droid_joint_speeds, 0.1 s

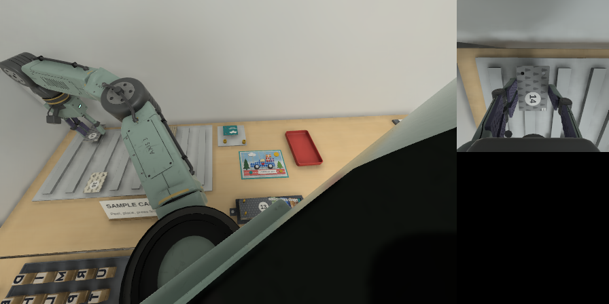R joints 8 101 -99 49 104 -91 70, 879 190 858, 0 0 -100, -50 -87 0, 55. Torso joints 605. Base. Head -33 55. Camera 216 -39 1323, 47 -31 -82, -55 -83 0

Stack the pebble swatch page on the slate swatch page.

[-0.11, 0.28, -0.12, -0.23, 0.27, -0.17, -0.12, 0.61, 0.002, 0.000, 0.000, 0.00, 0.00, 0.00]
